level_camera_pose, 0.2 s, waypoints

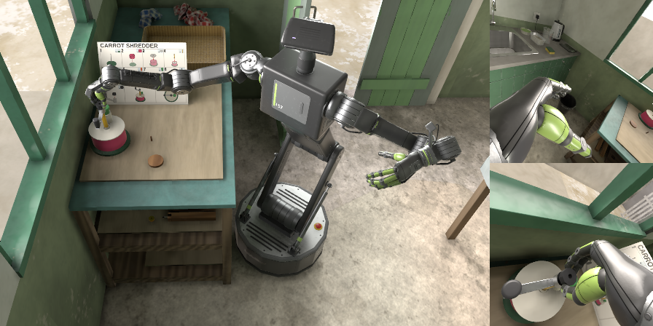R -573 1328 1427, -1 100 0, -80 0 60, 25, tips 14 26 124, 24 67 125, 6 66 125, -10 42 57, -22 41 51. L 461 1119 940, -75 50 43, 49 -1 87, 96, tips 15 12 123, 21 -106 124, 4 -106 125, -13 -107 122, -28 -104 102. Base. Camera 1575, 2 77 64, 100 -3 0
R357832607499600500420500560025t500500500i500500500m500500500r500500500l500500500 L615780485425550543549499587096t500500500i500500500m500500500r500500500l500500500 B500500500

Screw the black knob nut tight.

R357832607499600500414500551031t500497500i500504500m500504500l500499501 L615780485425550542549499587096
